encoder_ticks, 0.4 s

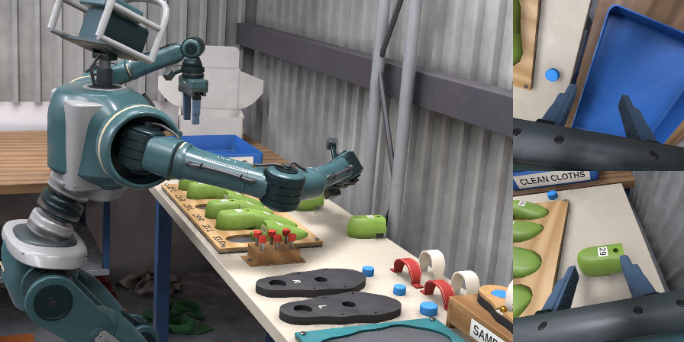R joints 77 41 -80 77 131 -55 107, 564 -80 63, 8 85 -52, 99 -3 10, 60. L joints 103 73 -78 103 99 -112 32, 400 390 170, 1 0 -100, 0 100 0, 60. Torso joints 257. Base. Camera -489 -1890 633, 43 87 -24, 90 -43 5
2922,2510,1141,2926,3541,1418,3264,60,3221,2881,1156,3221,3179,773,2415,60,257,0,0,2048

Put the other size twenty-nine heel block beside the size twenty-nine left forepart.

3043,2444,1066,2917,3402,1340,3166,57,3222,2881,1156,3220,3179,772,2415,60,256,0,0,2048
